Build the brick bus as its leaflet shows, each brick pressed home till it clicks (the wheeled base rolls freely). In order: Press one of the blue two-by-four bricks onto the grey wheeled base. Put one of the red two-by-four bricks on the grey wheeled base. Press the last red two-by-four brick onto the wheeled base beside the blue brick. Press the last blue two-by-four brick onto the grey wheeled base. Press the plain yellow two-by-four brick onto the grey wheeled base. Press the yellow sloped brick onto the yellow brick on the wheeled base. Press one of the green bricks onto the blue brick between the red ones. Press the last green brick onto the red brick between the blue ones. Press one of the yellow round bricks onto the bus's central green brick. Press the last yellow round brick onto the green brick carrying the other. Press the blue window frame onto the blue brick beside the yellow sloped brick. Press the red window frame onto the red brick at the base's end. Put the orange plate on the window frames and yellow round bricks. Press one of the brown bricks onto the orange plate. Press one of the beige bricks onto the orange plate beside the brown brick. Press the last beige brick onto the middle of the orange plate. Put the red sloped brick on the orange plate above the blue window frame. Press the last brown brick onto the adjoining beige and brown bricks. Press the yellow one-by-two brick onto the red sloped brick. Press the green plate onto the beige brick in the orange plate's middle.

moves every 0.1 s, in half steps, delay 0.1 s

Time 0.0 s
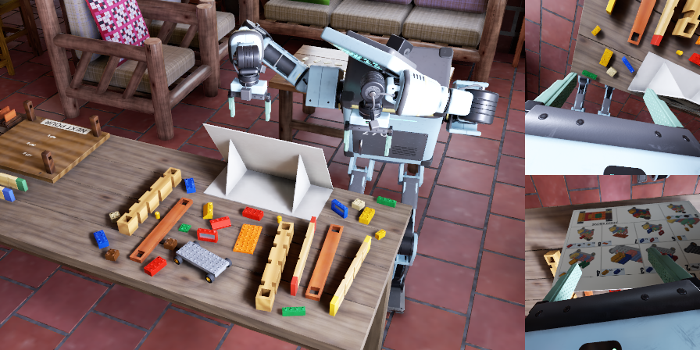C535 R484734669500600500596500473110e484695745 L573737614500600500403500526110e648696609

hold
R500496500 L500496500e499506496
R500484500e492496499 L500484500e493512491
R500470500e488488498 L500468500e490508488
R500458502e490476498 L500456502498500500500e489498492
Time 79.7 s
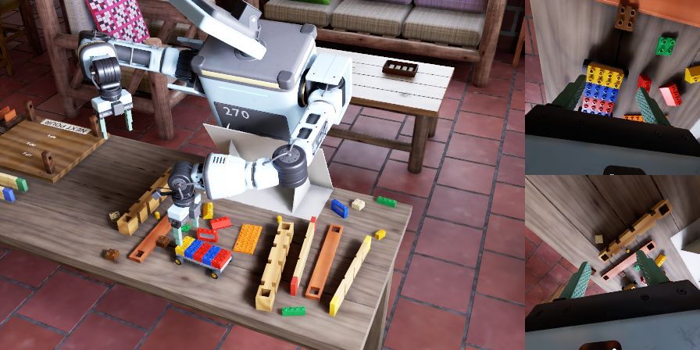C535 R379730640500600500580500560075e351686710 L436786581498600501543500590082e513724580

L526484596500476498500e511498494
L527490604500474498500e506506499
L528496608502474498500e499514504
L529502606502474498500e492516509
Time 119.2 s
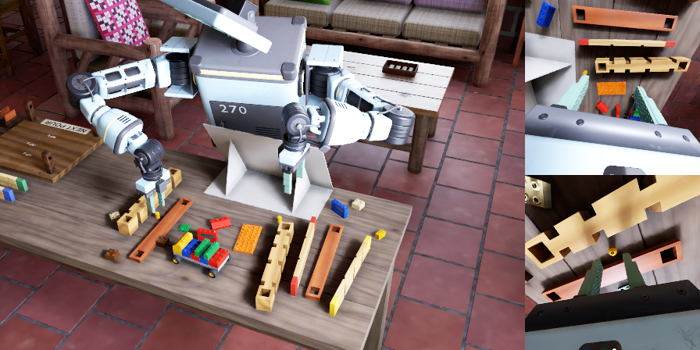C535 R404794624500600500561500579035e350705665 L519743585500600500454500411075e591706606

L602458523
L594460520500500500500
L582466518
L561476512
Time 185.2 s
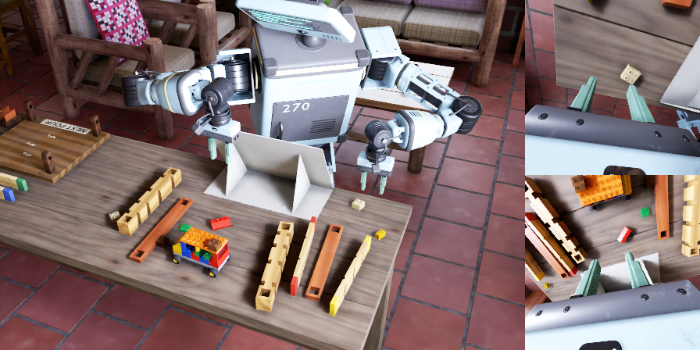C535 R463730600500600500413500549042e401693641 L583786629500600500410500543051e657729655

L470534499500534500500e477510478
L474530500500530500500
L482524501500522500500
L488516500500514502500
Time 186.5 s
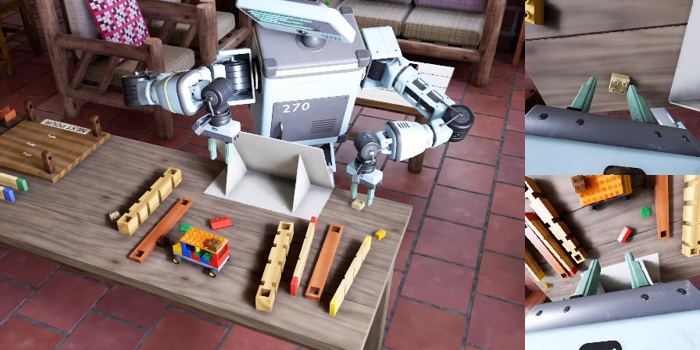C535 R463730600500600500413500549042e401693641 L576796630500600500426500567051e650734650

L494532511
L497532506
L500524502
L500512500
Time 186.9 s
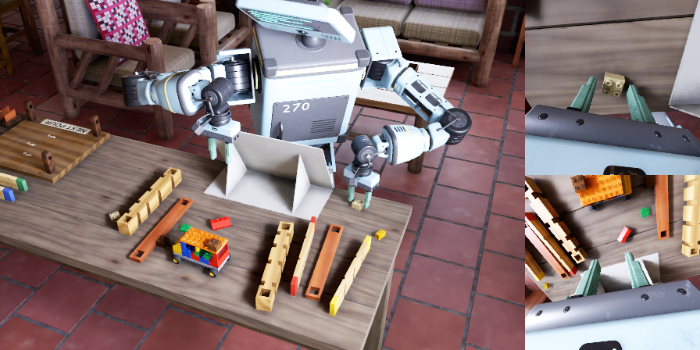C535 R463730600500600500413500549042e401693641 L575802633500600500425500566051e649738651

hold
hold
L500500500498500500460
L500500500498500500460
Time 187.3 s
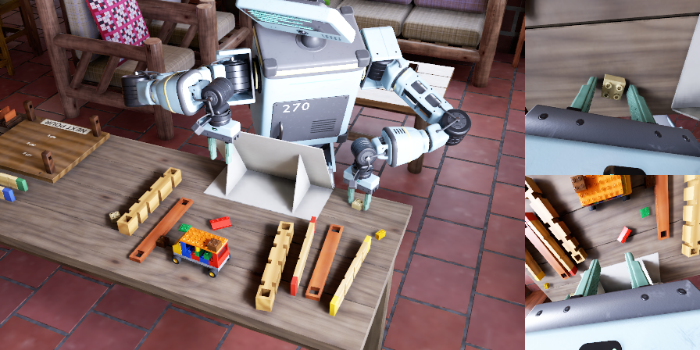C535 R463730600500600500413500549042e401693641 L575803633500600500425500566051e649739651

L500500500500500500460
L500500500500500500469
hold
hold
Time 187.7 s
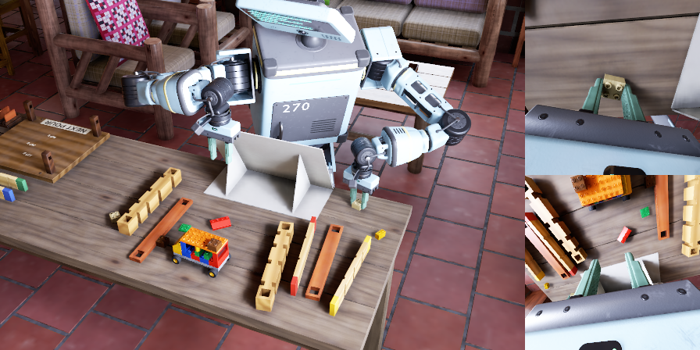C535 R463730600500600500413500549042e401693641 L575803633500600499425501566031e649739652

L500496498500498500500
L501490496
L500480490500494500500
L500468478502488500500
L499458461502480500500
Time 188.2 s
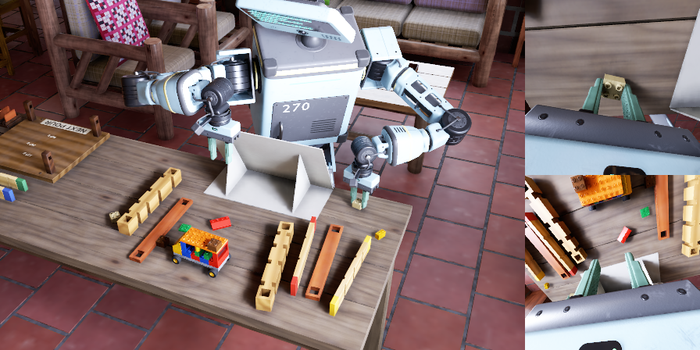C535 R463730600500600500413500549042e401693641 L575801632500600499423501564031e649738651

L500450443500472500500e492472476
L499446433500466500500e486470473
L498446427500462500500e482472473
L499446425500460500500
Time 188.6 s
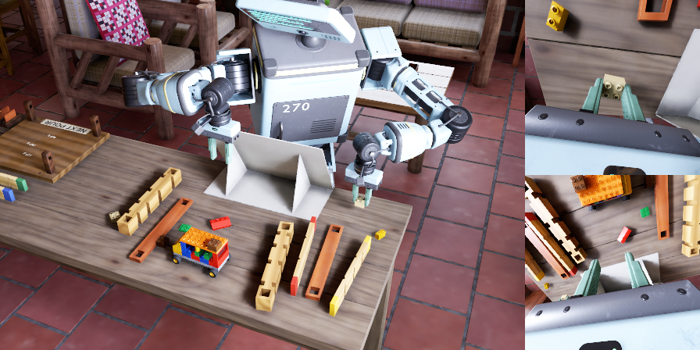C535 R463730600500600500413500549042e401693641 L575791621500600500412500548031e647733647

L499446423500460500500
L499444423498462500500
L499446423498462500500
L498450429500462500500
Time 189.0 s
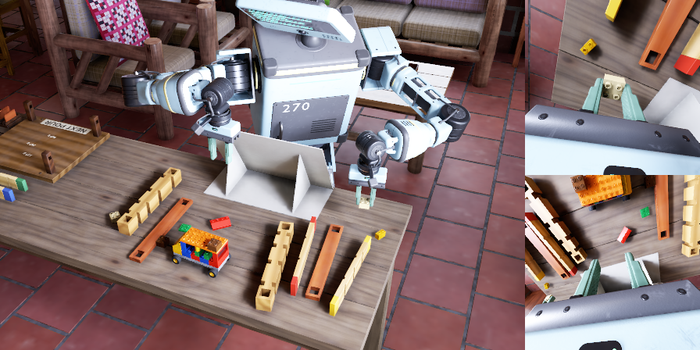C535 R463730600500600500413500549042e401693641 L574779605500600500402500520031e642727641

L499454435500466500500
L499464449498474500500
L500474465498482500500
L499486482500490500500
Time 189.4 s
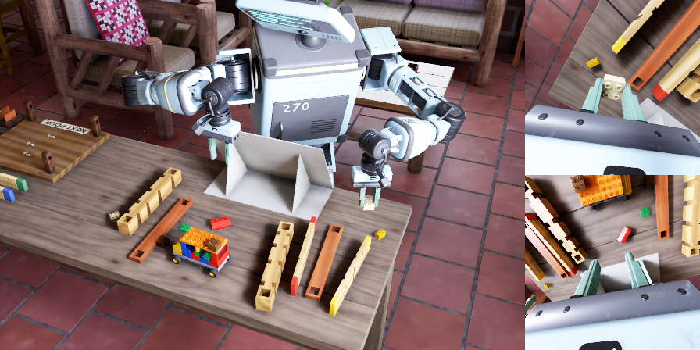C535 R463730600500600500413500549042e401693641 L574770591501600500400500496031e636723635

hold
L500500498
hold
hold
B501499497
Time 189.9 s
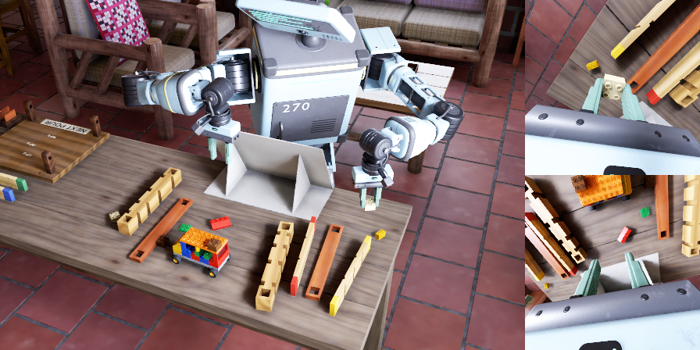C535 R463730600500600500413500549042e401693641 L574768588501600500400500491031e635722634

B503495487
B506489474
B509484460
B511479448
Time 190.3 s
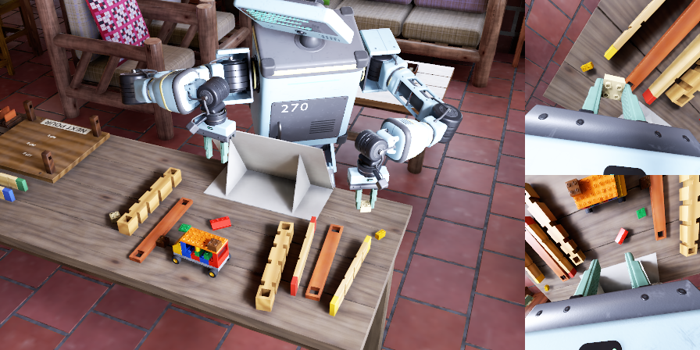C535 R460730601500600500414500551042e397693644 L570768587500600500400500494031e630722629

B513475438
B515472431
B516470426
B516469424
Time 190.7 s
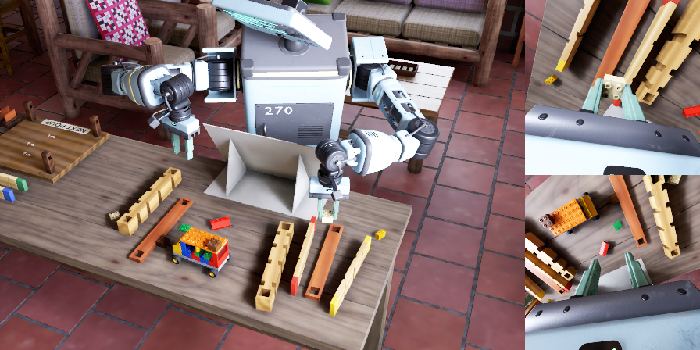C535 R430730609500600500425500567042e378693662 L536768574500600500401500513031e605722606

B516469425
B515471429
B513474435
B512477444
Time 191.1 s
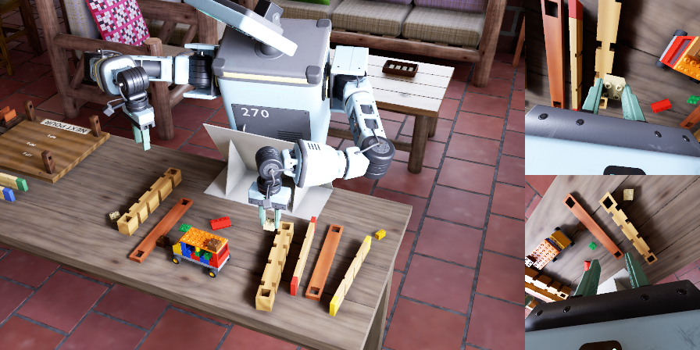C535 R398731625500600500442500581042e359693688 L494768568501600500406501534031e568722584

B510482455
B507487467
B504493481
hold
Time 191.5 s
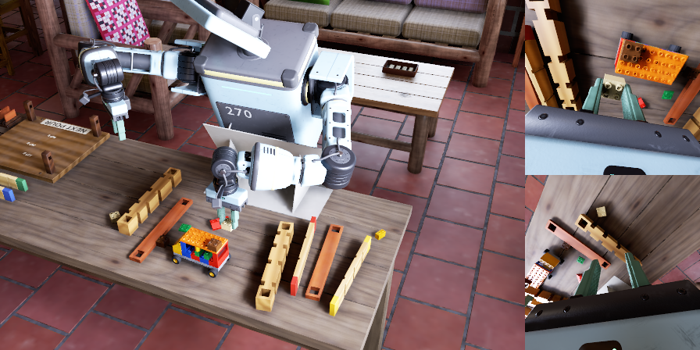C535 R380731639500600500454500589042e351693707 L467768569501600500412501547031e543722574

hold
hold
hold
hold
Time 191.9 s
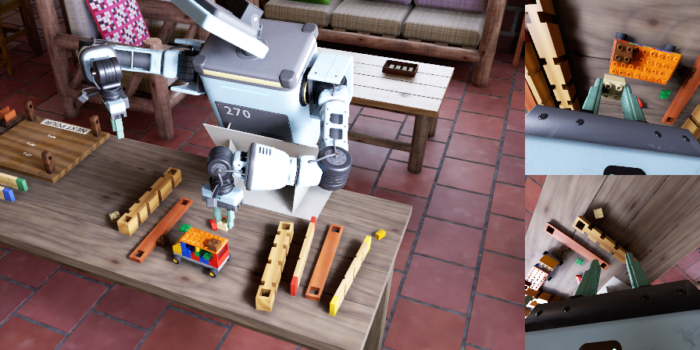C535 R380730640500600500455500589042e351693709 L465768569500600500412500548031e541722574

hold
hold
L500508500
L500516500
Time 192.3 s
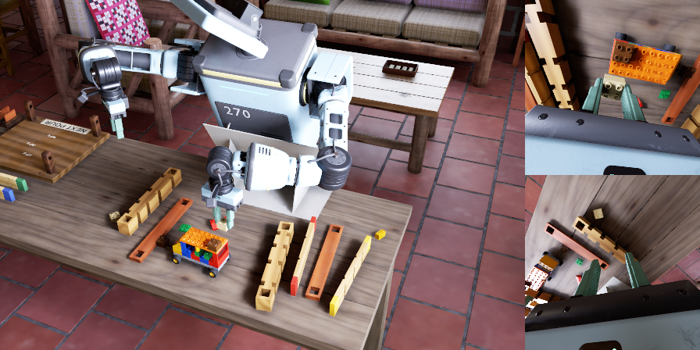C535 R379730640500600500455500589042e350693709 L465768569500600500412501548031e541722574

L500524500
L500528500
L500526500
L500520500
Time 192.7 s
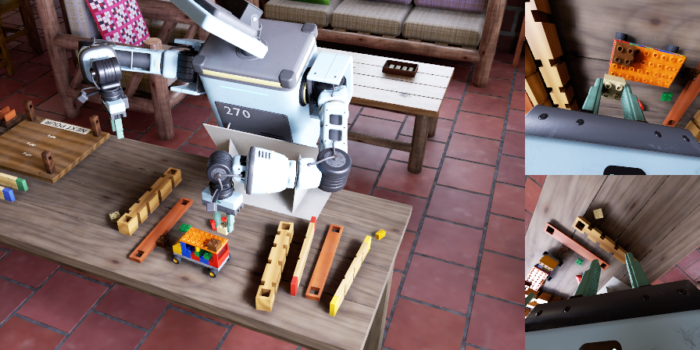C535 R379730640500600500455500589042e350693709 L465772569500600500412501548031e541724574

L498512500
L498508500
L500504500
hold
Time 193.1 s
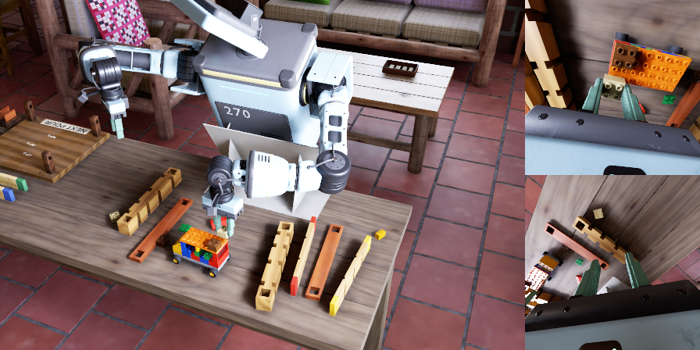C535 R379730640500600500455500589042e350693709 L465776569500600500412501548031e541726574

hold
hold
L492502497502498500500
L487506492
